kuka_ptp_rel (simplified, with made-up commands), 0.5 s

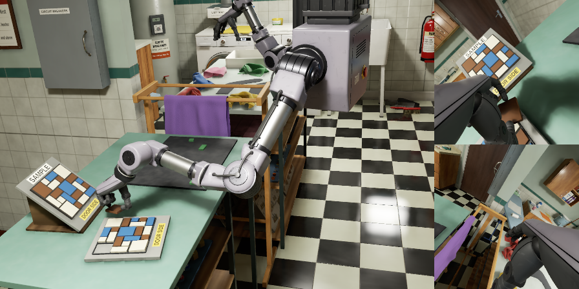R joints 65 23 87 23 -115 -1, 611 -426 402, 0 0 -100, 100 0 0, 96, tips 15 -12 123, 26 105 124, 5 106 125, -16 106 122, -40 102 103. L joints 10 41 93 30 -67 13, 526 536 51, -1 6 -100, -98 -19 0, 26, tips 15 -18 109, 23 -73 110, 5 -45 64, -12 -43 57, -28 -40 51. Torso joints 789. Base. Camera -410 1460 783, 47 -79 -39, -87 -48 -7

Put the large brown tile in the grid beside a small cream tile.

L: PTP_REL {A1 -9.39, A2 11.95, A3 -4.21, A4 0.49, A5 8.30, A6 18.60}
L: GRIP(10.7)
